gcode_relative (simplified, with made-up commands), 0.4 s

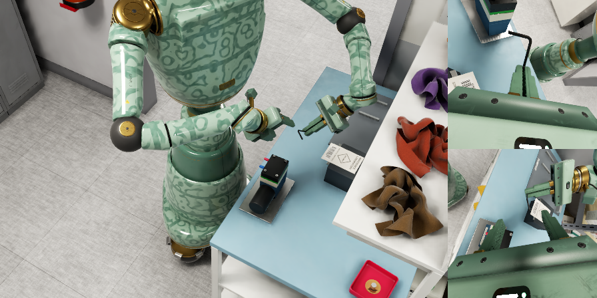R 387 22 211, 0 71 -70, 34 66 67, 69. L 382 149 124, -31 -62 -72, -95 18 26, 3. Base. Camera 1084 -664 1296, -52 36 -77, 56 83 1

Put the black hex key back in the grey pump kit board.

T1 G91 G1 X-0.5 Y0.3 Z1.0
T2 G91 G1 X-6.9 Y98.8 Z-16.1 A13.5 B-2.0 C6.7 S0.1
